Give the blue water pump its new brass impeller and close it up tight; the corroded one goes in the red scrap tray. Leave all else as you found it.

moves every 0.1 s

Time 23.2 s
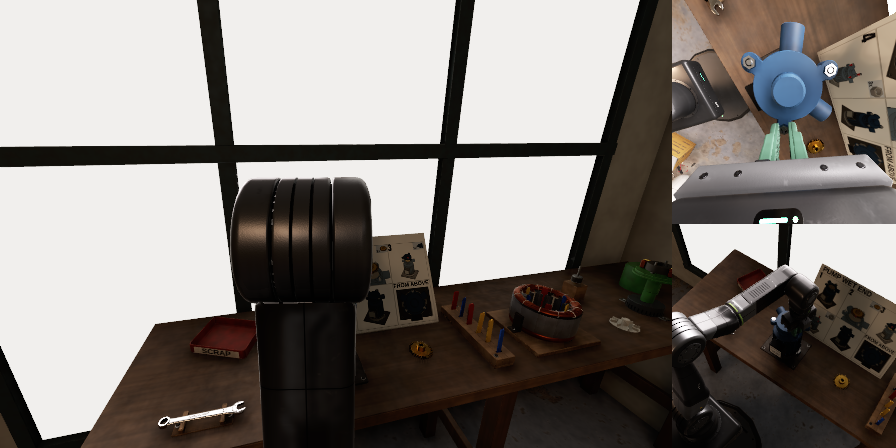C518 R510592393500600500501500600012e495518303

R500499500501442500500
R500499500501442500500
R500499500500442500500
R500499500500446500510
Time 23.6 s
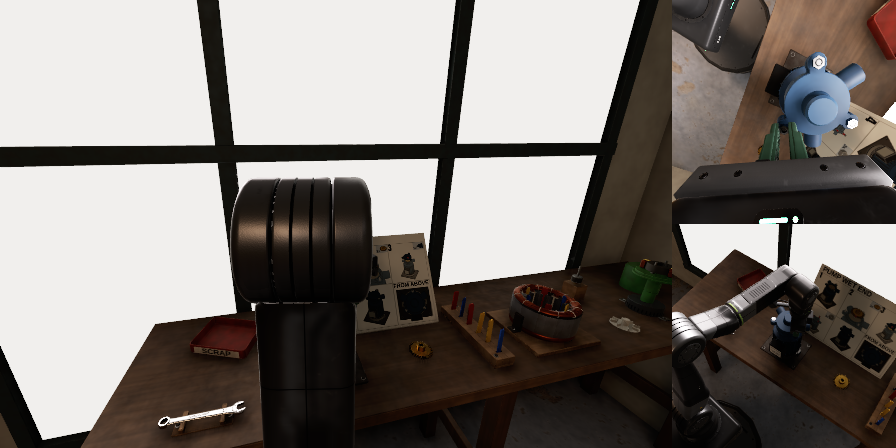C518 R510592393500600500425500566012e495518303

R500499500501466500509
R500499500501488500500
R500499499500498500500
R500500499500504500500
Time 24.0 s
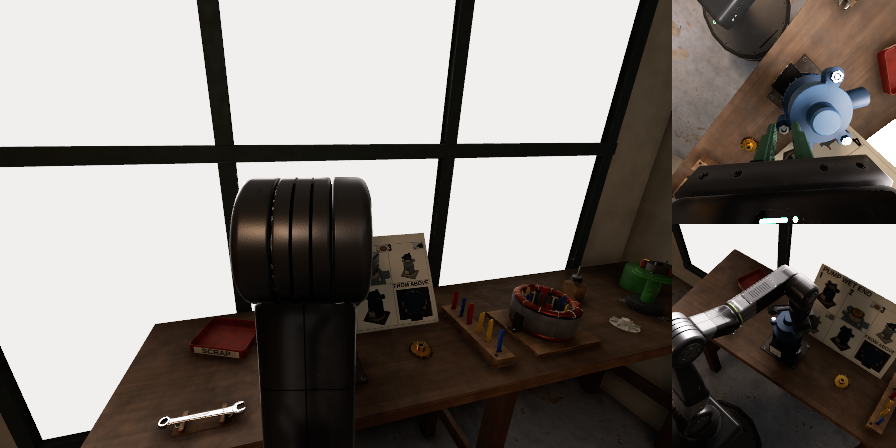C518 R510592393500600500413500550021e495518303

R500500499500525500500
R500500499500546500500
R500499499500556500500
R500499499500558500500
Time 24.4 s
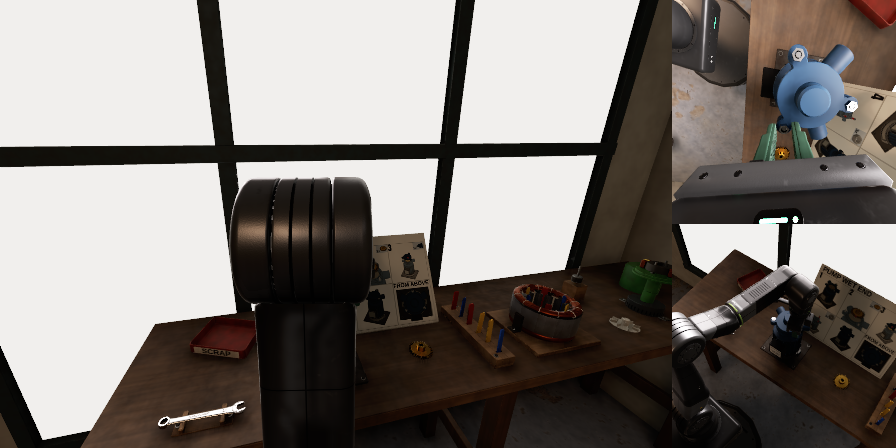C518 R510592393500600500463500593021e495518303

R500499499500558500500
R499500500500558500500
R499500500500558500500
R500500499500558500500
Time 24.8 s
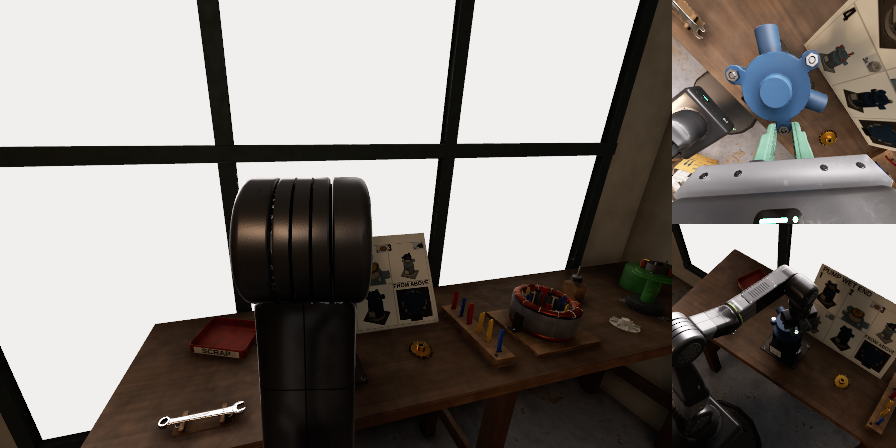C518 R510592393500600500547500588021e495518303

R500499499500558500500
R500499499500558500500
R500500500500558500500
R500500499501558500500
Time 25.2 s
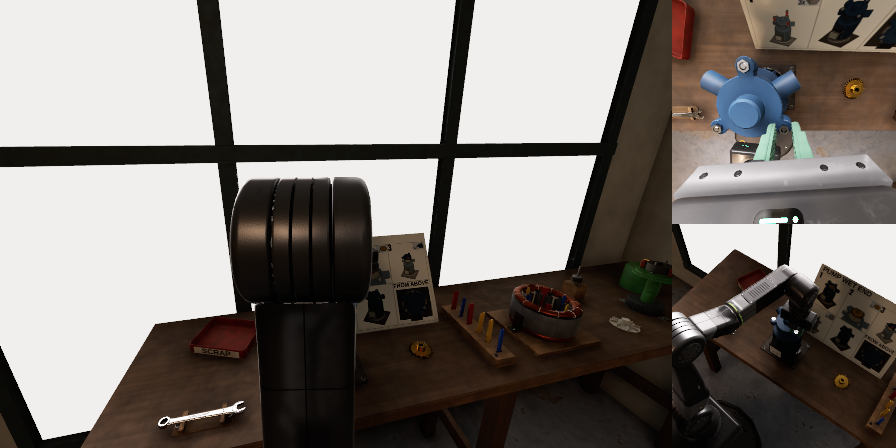C518 R510592393500600500598500520021e495518303

R500500499501559500500
R500499499500559501500
R500499500500558501500
R500499500500558500500
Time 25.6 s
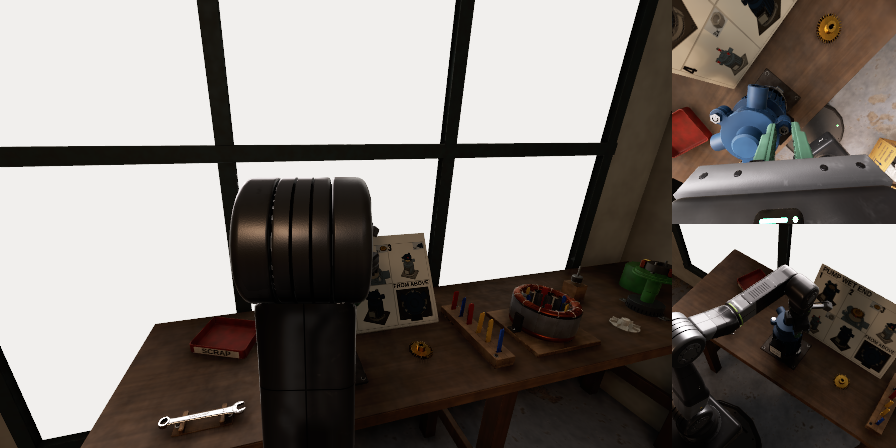C518 R510592393500600500578500438021e495518303

R500500499500558500500
R500500499500558500500
R500500499501558500500
R499499500501558500500
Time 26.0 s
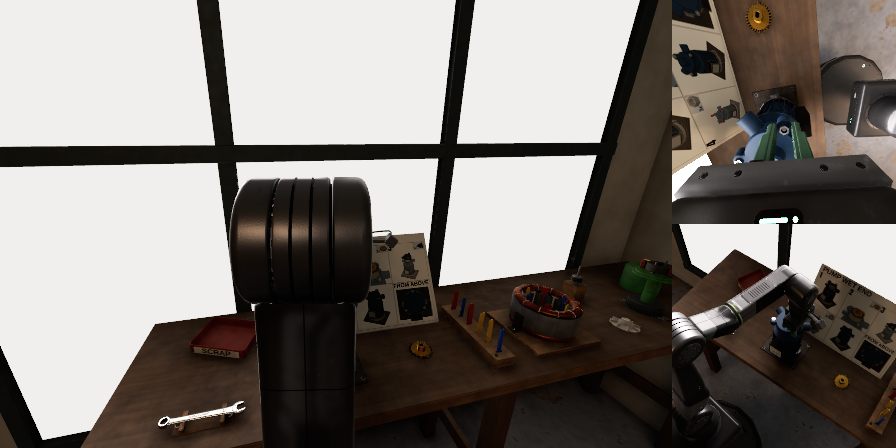C518 R510592393501600500503500400021e495518303

R500499499500558501500
R500500499500558501500
R500500499500558500500
R499499499500554500479
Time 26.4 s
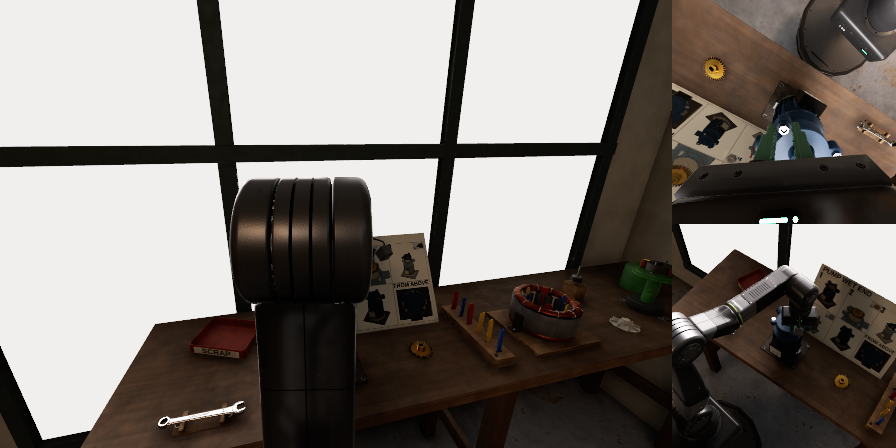C518 R510592393500600500426500433021e495518303

R500499500500534500500
hold
R500500499500502500500
hold
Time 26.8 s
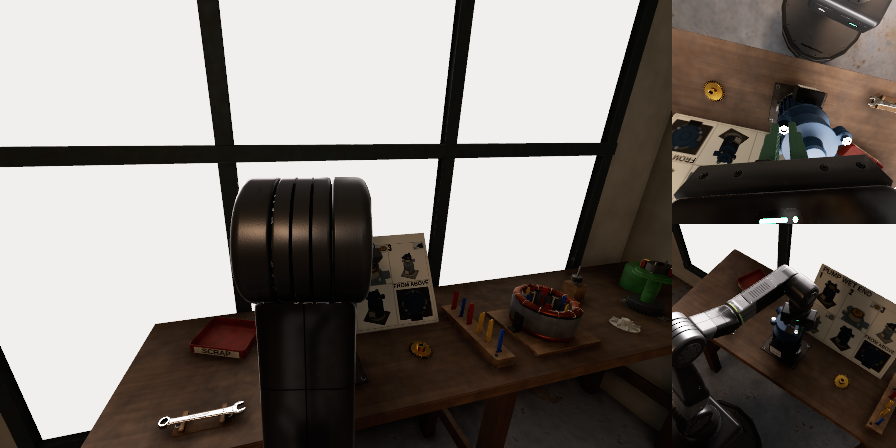C518 R510592393500600500414500449012e495518303

hold
R500500500500476500500
R500500500500451500500
R500500500501442500500
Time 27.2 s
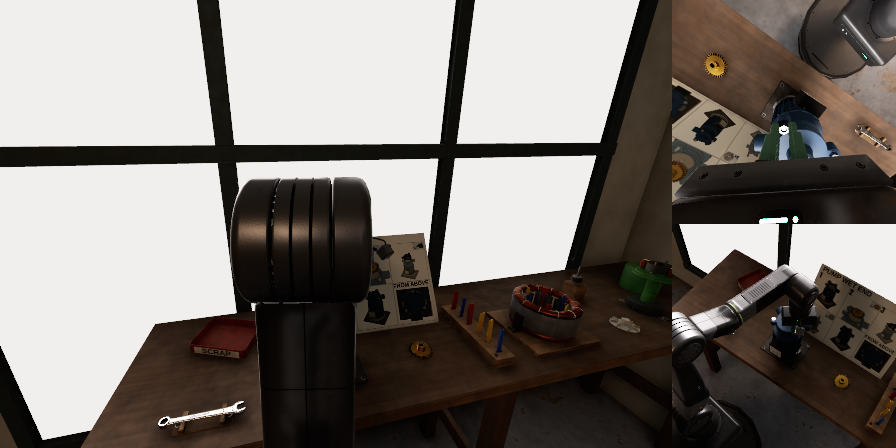C518 R510592393500600500437500423012e495518303

R500500500501442500500
R500500500500442499500
R500500500500442499500
R500500500500442500500
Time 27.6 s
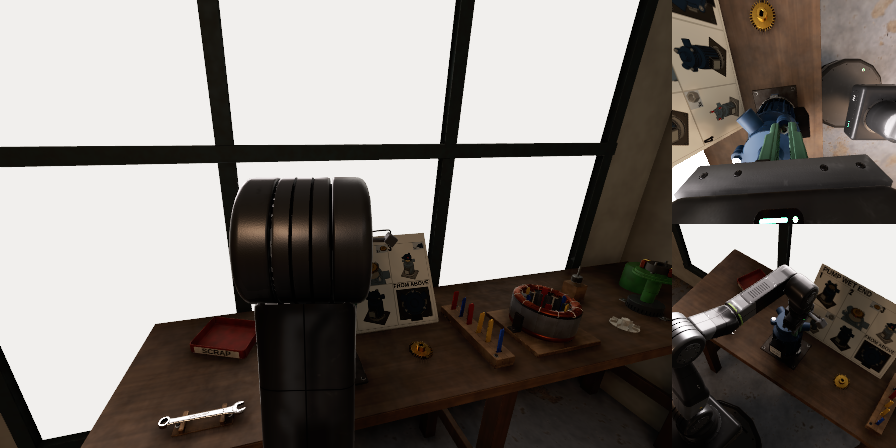C518 R510592393500600500529500404012e495518303

R500500500500442500500
R500500500500442500500
R500500500500442500500
R500500500500442500500
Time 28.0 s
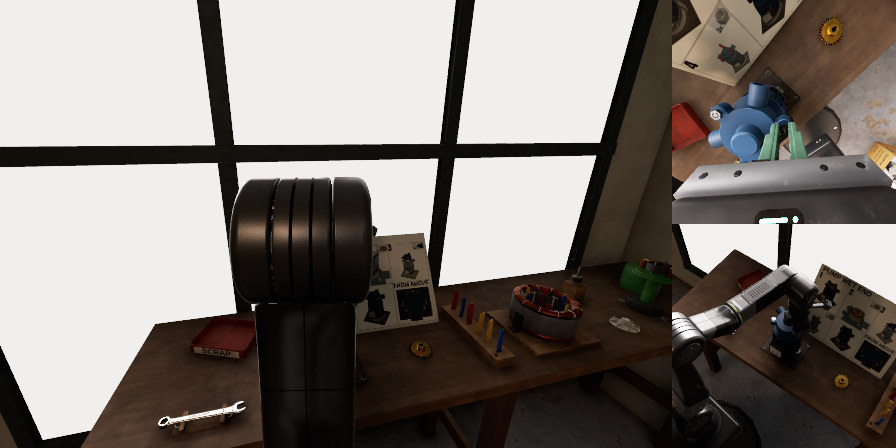C518 R510592393500600500587500451012e495518303

R500500500500442500500
R500500500500442500500
R500500500500442500500
R500500500500442499500
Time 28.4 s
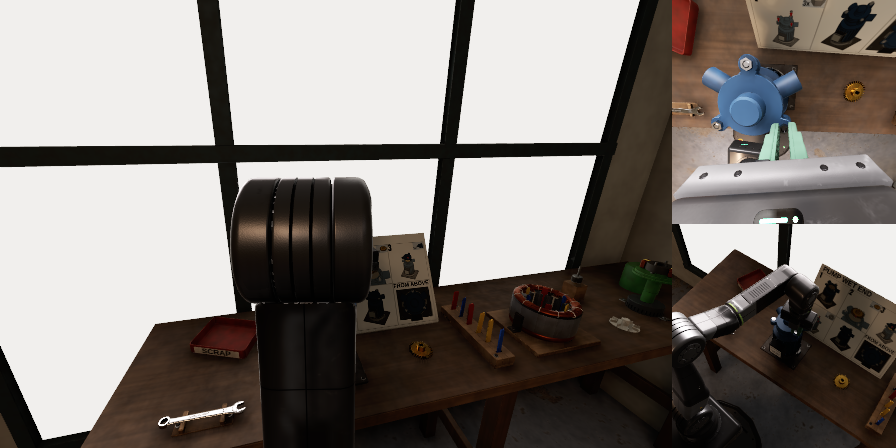C518 R510592393500600500589500545012e495518303

R500500500500441499500
R500500500501441500500
R500500500501442500500
R500500500500442500500
